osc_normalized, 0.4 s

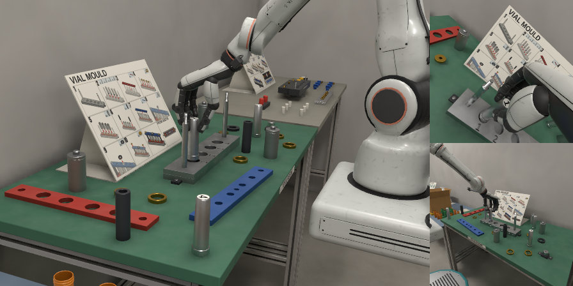R 584 -119 134, 4 -1 -100, 99 16 4, 17, tips 21 50 175, 31 86 177, 5 90 179, -18 83 173, -40 86 155. Base. Camera 31 1015 480, 38 -88 -30, -91 -41 5

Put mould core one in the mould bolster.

[-0.006, -0.004, -0.062, -0.001, -0.012, 0.001, 0.97, -0.001, -0.009, 0.007, 0.000, 0.000, 0.000, 0.001, -0.010, -0.010, 0.000, 0.000, 0.000, 0.000, 0.000, 0.000, 0.000, 0.000, 0.000]
